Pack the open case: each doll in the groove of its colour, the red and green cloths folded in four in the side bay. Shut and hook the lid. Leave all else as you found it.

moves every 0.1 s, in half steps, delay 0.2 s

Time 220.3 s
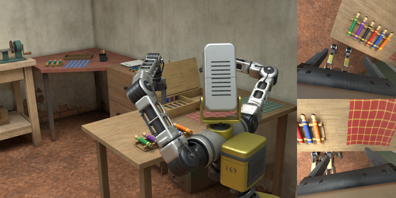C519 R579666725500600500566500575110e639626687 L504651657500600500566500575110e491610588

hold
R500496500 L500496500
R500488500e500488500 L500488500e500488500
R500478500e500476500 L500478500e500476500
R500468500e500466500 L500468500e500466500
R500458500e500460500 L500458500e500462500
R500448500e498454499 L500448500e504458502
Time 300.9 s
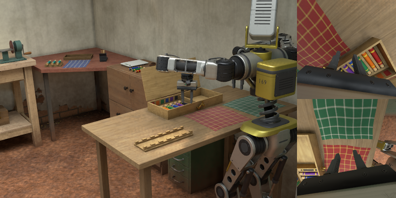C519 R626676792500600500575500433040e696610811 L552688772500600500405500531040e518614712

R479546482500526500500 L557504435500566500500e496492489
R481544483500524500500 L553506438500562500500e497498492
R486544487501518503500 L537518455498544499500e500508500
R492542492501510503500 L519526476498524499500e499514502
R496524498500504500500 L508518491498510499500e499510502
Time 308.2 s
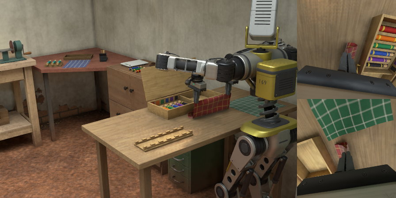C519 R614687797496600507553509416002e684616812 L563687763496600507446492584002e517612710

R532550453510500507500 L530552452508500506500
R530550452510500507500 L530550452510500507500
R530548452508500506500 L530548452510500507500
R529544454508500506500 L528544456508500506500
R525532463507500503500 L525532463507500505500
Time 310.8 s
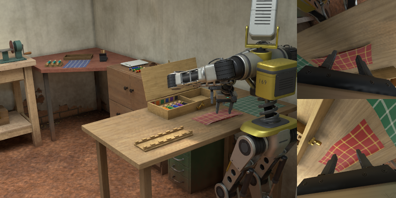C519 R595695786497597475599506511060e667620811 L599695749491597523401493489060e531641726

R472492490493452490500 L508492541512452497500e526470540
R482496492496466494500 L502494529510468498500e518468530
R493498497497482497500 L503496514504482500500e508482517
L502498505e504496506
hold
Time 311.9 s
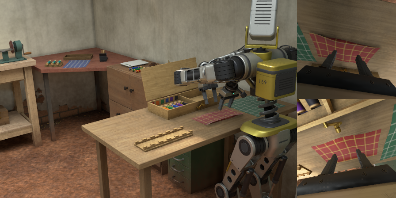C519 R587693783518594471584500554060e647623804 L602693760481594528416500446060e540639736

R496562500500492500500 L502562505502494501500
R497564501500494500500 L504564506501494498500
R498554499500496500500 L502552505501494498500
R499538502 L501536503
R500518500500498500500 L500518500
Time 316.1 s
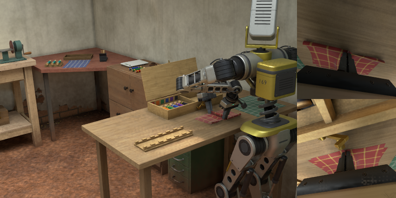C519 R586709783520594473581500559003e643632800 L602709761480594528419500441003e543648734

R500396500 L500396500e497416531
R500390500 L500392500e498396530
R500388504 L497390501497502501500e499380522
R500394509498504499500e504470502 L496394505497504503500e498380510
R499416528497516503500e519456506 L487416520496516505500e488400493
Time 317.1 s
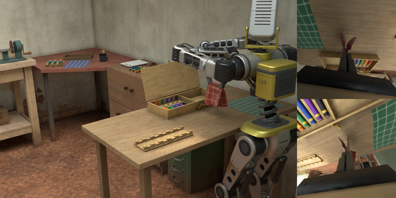C519 R586664791512594468589505546003e652609806 L598664767480594528411495454003e538607738

R496500564499538513500 L463500556497538512500
R497500562499538513500 L463498556499538513500
R498500560499536513500 L464498558501536513500e487506490
R498500560501536513500 L463498560501536513500e492508494
R496500559501536513500 L463498560501538512500
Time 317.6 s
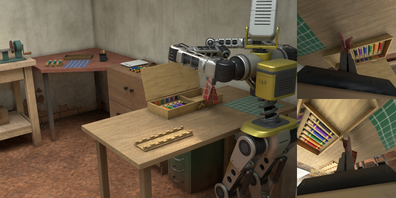C519 R585663811487593465598517509003e661612810 L587663783480593532402482491003e534606734

R497498557501536513500 L463500560501538512500
R497498556503536512500 L463500560503536512500
R497498556503536512500 L464498563503536512500
R495498552503536512500 L463498565505536513500
R495498552506538511500 L465498565506538511500
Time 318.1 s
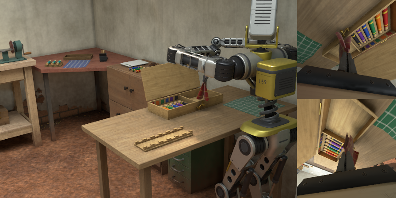C519 R584663827465590474593529476003e669613811 L577663800482590540407471524003e532608732

R495498550506536511500 L467498566507538510500
R495498550506536511500 L467498566507536510500
R494500550507536510500 L468498569509536510500
R494500548509536508500 L468498569509536510500
R493498545509534508500 L470496568509536508500
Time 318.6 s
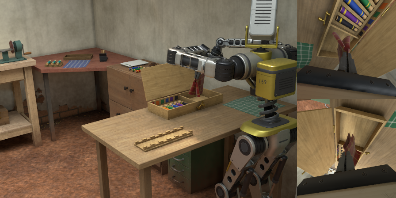C519 R583662841449586493576540448003e675614812 L567663818488586549424460551003e532610733

R493496541509532508500e504488500 L475498563508532508500
R495498531506524507500e500488500 L482498547507524505500
R498500519503516503500 L490498528505516504500
R499500508 L494500513
L498500504500502500500
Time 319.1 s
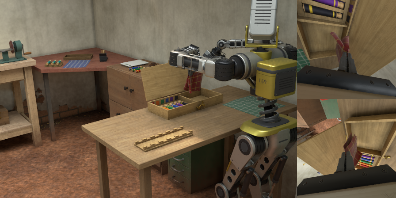C519 R581662852444582514556549433003e676612812 L560662834497582557444452567003e535613736

hold
hold
hold
hold
hold
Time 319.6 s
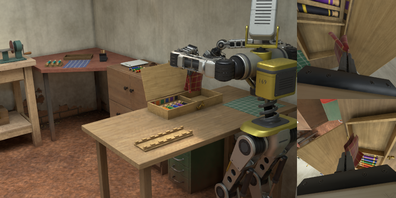C519 R581662853445581517552550431003e676611812 L559662837499582558448450569003e536614737

hold
R493518510 L493516510
R487534520 L487534520
R479548528 L479546528
R478550530 L476550529
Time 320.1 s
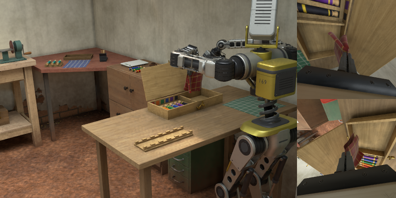C519 R581662853445581517552550431003e675612812 L559662837499581558448450569003e536615737

R480552526 L481552524
R488552519 L488554517
R503550497 L501548498500500500500
R517544477498502499500 L517542477498500499500
R530540461492500494500 L528540460492500494500
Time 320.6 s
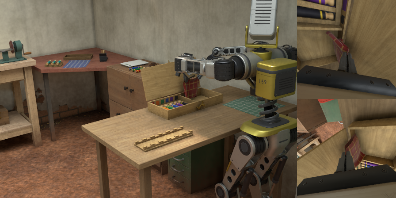C519 R575677861445582517552550431003e664621810 L554677844499582558448450570003e542623741

R536544452485500489500 L536544452487500490500
R539546450484500486500 L538546449484500486500
R539546450483500488500 L538546447483500488500
R538548449483500488500 L538548449483500488500
R539552451483500488500 L537550451483500488500
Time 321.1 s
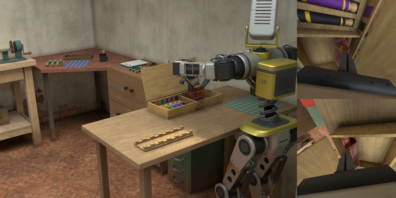C519 R583689851450586510555540427003e672624811 L561689834505586551445460573003e539627738

R536550452485500489500 L535552454483500488500
R533546455485500489500e513508499 L534548456485500489500
R527538464491500492500e509504500 L527538464e494512493
R519526476495500496522 L518526475497502497521e494504493
R510512487 L510510487
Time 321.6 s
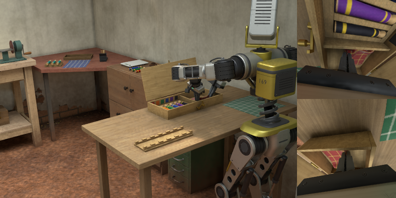C519 R593703837459591497558523422003e677627811 L571702821514592538441477578003e537634735

L502506495498500499500
L500502500
hold
R500500500
hold
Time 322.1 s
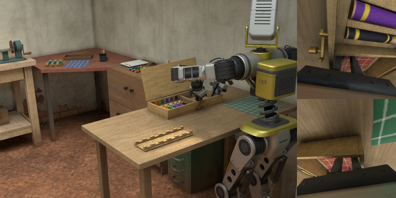C519 R596706834461592495558521421025e679628811 L574706817516592536441479578024e536634734

hold
R500476500 L500474500
R500448500500500500503 L500448500
R503420499 L497420497
R507410494501500498530 L496410485497500501507
R520434480501500494500 L485430450495498502500
R536470468500500489533 L474464414489498504506
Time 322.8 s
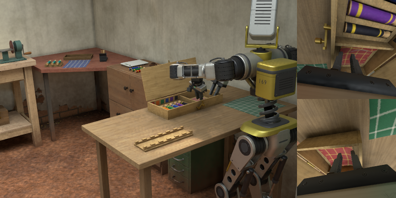C519 R596696834461592495558521422028e681623812 L573696817516592536441479578024e534629734

R545494461501500487500 L467488396487498505500
R547502457501498487521 L467496390487498505503
R548506455502498486500 L466500389487498505500
R547506457502500486500e521480496 L466500389485498504500
R547506457500500485500 L466502389485498504500
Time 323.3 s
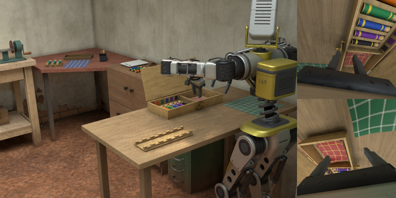C519 R605687825469595496560517422109e690615812 L567685795511595529441483579040e522621720

R547506457499500487500 L466502389485498504500e470484419
R547506457501500487500 L466500387485498504500
R546504459502500486500 L466500387487498505500
R547506457502500486500 L466500389487496505500
R547506457502500486500 L466500389485496504500
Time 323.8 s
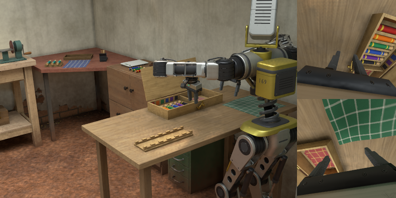C519 R618689813481598498562510422109e696611811 L558685765507598517440490579040e513617698

R549504458501500487500 L466500387485498504500
R546504459501500487500 L466500389485498504500
R543508462501500487500 L469504397487498505500
R537512466501500487500 L474508410488498503500
R522518479 L484516443
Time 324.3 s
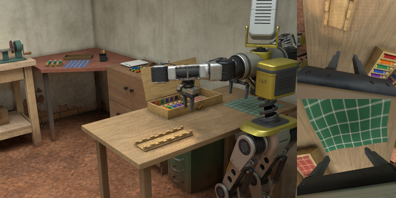C519 R631690802494600500563504422109e702610809 L548684735502600506438497578040e512616670

R510522491499500497500 L493522477
R503516499 L498516495497500501500
R500506500
hold
hold
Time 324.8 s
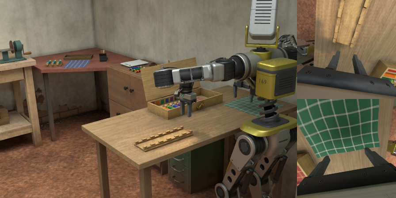C519 R637694797500600500563500422109e702611809 L544688722500600500437500578040e515617658

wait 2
R497522501e488502503
R493544501
R490558502500502500500
R491562500
R496552500
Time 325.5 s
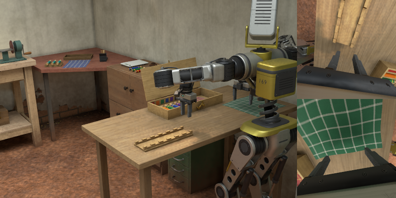C519 R636699797500600500563500422109e700613810 L544688722500600500437500578040e515618658

R495536498
R480518485
R463506469
R448506455
R437506444500500500500e421514505
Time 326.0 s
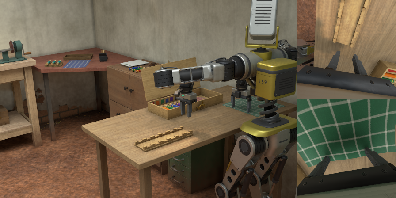C519 R633710796500600500562500422109e694619811 L544688722500600500437500578040e514618658

R431506439e410514500
R431506439
R431506439
R431506439
R429506438500498500500
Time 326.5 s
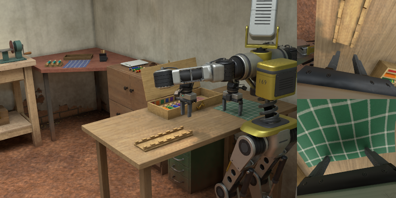C519 R616710782500600500562500422109e673622812 L544688722500600500437500578040e514618658

R431506439
R431506437
R432506440
R444506449
R458506462e452508470
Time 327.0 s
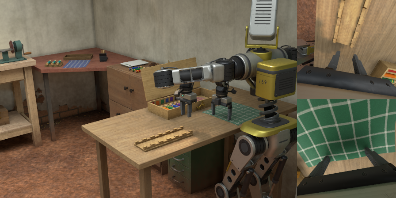C519 R597710766500600500563500422109e651628805 L544688722500600500437500578040e514618658

R477506479
R492506492
hold
hold
R505482502500500500497 L514500513
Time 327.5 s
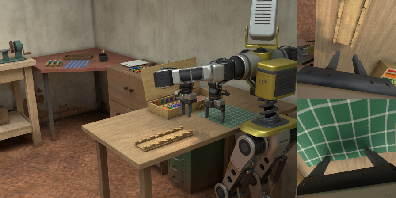C519 R588710758500600500563500422109e641629799 L544688722500600500437500578040e514618658

R513460510500500500494 L534502528e483496554
R535454530500500500494 L551502542e480494585
R559460550500500500494 L561500551
R576468561500500500494 L566502555
R580472566500500500494 L567502556
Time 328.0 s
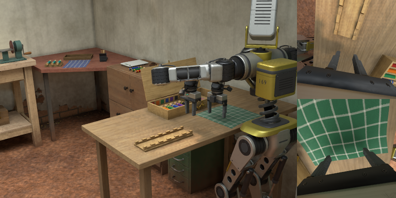C519 R593702762500600500563500422097e645625803 L553688729500600500437500578040e512617669

R584476567500500500494 L570502555
R586476568501500498494 L569502556e519500611
R583476569501500498494 L569502556
R583476569498500499494 L569502556
R582478567498500499494e611474492 L568502554
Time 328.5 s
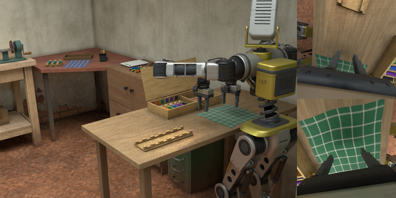C519 R616695780500600501563501422081e673617812 L571689744500600500437500578040e513618700

R576480561501500498494e600480485 L563504550
R555496544501500498494e567494486 L545514537
R533514525501500498494 L525524522
R512516512501500498494 L509520508
R503508503500500500494
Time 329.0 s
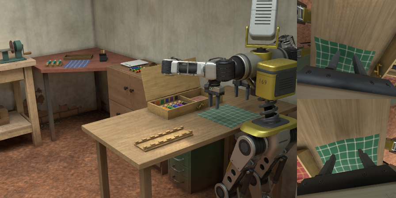C519 R635691795500600500563500422067e700612810 L587691756499600500437500578040e524621723

R500502500500500500494
R500500500500500500494 L500500500
R500500500500500500494
R500500500500500500494
R500500500500500500494
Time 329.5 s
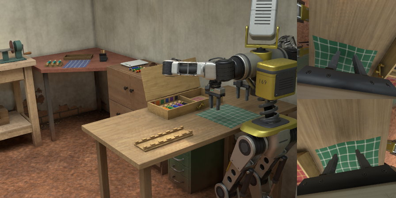C519 R636693796500600500563500422051e702613809 L588693757500600500437500578040e525623724

R500500500500500500494
R500500500500500500495
hold
R500502500 L500502500
R498514499 L500516500
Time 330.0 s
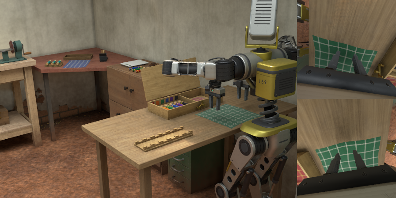C519 R636693796500600500563500423041e702613809 L588693757500600500437500578040e525623724

R499530497500502500500 L500532500
R500544496 L500544500500502500500
R500552496 L500552500
R500552496 L498552499
R500548496500502500500 L498548499
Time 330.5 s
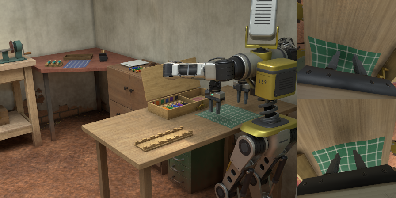C519 R635699796500600500563500422041e700616810 L588699757500600500437500578040e526626725

R499536497 L500536500
R500524500 L500524500
R500512500 L500512500
hold
hold
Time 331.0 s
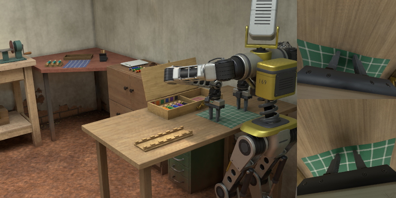C519 R635710795500600500562500421041e697622810 L587710757500600500438500578040e527633724

R501504498500500500494 L500504500500502500494
hold
R500504500500500500494 L500504500500500500494
hold
R500504500500500500494 L500504500500500500494
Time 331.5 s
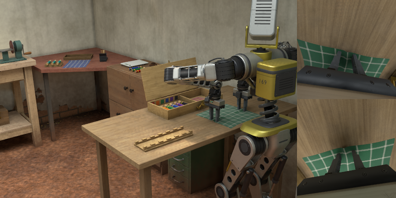C519 R635710795500600501562500421034e697622810 L588710757500600500438500579034e527633725

hold
R500504500500498500494 L498504499500500500494
hold
R500504500500500500494 L498504499500500500494
hold
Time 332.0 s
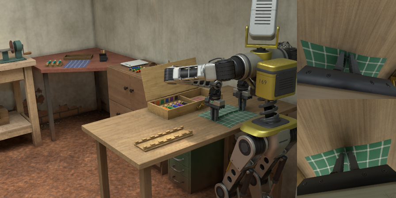C519 R635710795500600501562500421017e697622810 L588710757500600500438500579016e527633724

R500504500500500500497 L500504500500500500497
hold
R500504500500500500497 L498504499500500500497
hold
hold
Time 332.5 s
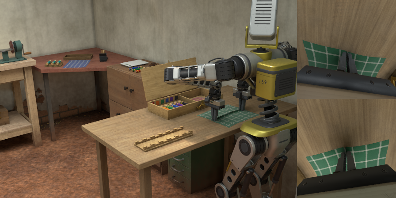C519 R635710795500600501562501421002e697622810 L588710757500600501438500579002e527633724

hold
R502482501498500499497 L500482500
R502458501e509472500 L500458500497498501504
R500430500 L500430500e492456503
R500414500500500500504 L498414499500500500500e489444500
R499408502 L497408501
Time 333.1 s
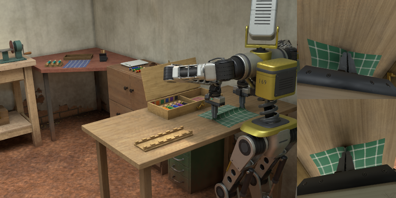C519 R635704795500600500562500421002e698619810 L588704757500600500438500578002e526631724

R494410504500500500500 L494410504
R477418512 L478418510
R461432520 L459430519
R441454529 L441454529
R430474535e434480511 L429474537
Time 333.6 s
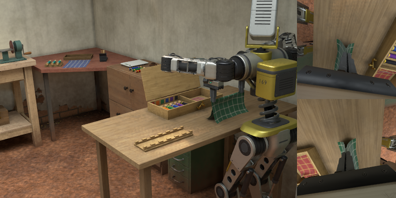C519 R632680797500600500562500421002e702608809 L584680759500600500438500579002e523617722

R425486537 L424486539
R427490538 L428490536
R439494530 L439494530
R455496524 L455494524
R477496514 L475496513
